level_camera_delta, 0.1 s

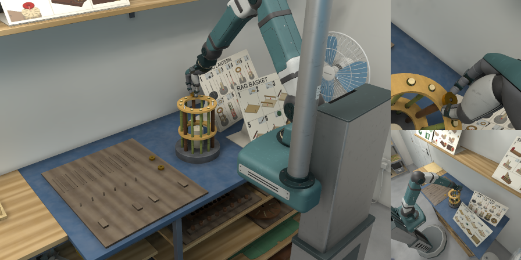R -19 666 1527, 0 100 0, -54 0 84, 10, tips 14 30 125, 16 65 126, 7 44 70. Base. Camera 1764, -1 48 88, 100 2 0

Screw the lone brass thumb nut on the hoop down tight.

R500500500500500500504t501496499i499504499m500500499 B500500500
